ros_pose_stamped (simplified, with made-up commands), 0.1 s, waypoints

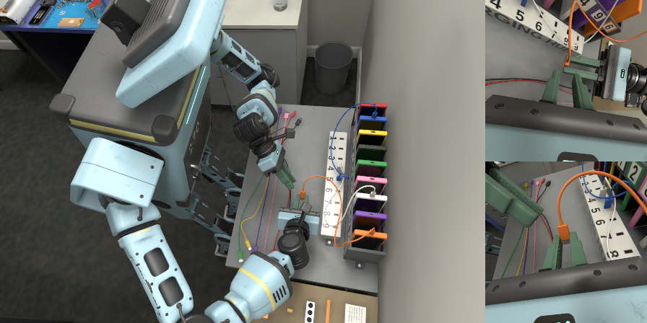R 384 -90 90, 0 87 -50, 100 0 1, 14. L 346 -57 133, 58 -41 -71, -1 -87 50, 22. Base. Camera 425 -454 1025, -23 44 -87, 97 20 -16
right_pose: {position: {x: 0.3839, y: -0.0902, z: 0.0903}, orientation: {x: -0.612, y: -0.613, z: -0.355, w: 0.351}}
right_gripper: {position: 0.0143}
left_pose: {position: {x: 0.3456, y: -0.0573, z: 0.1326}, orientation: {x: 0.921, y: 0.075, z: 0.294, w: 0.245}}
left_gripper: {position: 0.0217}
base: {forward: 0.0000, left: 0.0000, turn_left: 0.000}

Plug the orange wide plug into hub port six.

right_pose: {position: {x: 0.3843, y: -0.0909, z: 0.0900}, orientation: {x: -0.612, y: -0.615, z: -0.353, w: 0.349}}
right_gripper: {position: 0.0004}
left_pose: {position: {x: 0.3496, y: -0.0644, z: 0.1176}, orientation: {x: 0.921, y: 0.070, z: 0.294, w: 0.246}}
base: {forward: 0.0003, left: 0.0000, turn_left: 0.000}
